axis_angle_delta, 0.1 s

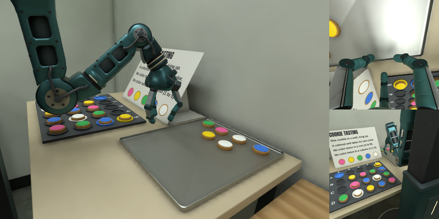R 375 -50 70, -1 1 -100, -84 54 1, 53, tips 0 -35 153, 30 17 152, -30 17 153. Base. Camera 91 -558 296, 48 81 -33, 87 -49 5

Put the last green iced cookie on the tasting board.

position: 3.2 -4.8 -0.2; rotation: -0.16 -0.07 -0.98 4.7; gripper: 5.2; index: 0.0 0.0 0.0; middle: 0.1 0.0 0.0
base: 0.0 0.0 0.0
